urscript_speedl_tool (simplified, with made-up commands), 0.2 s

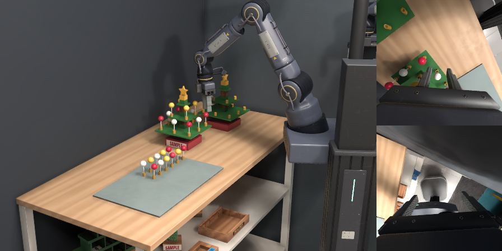R 769 602 2404, 0 100 0, 100 0 -8, 110. L 83 781 2298, 8 100 -2, 31 -5 -95, 37. Base. Camera 962, 0 35 94, 100 0 0

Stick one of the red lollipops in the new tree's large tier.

right: speedl(in_tool([0.000, 0.000, 0.000, 0.00, 0.00, 0.00]), a=5)
right: rq_move(0)
left: speedl(in_tool([-0.147, 0.193, 0.009, 0.08, 0.02, -0.49]), a=5)
left: rq_move(169)
set_base([0.000, 0.000, 0.00])
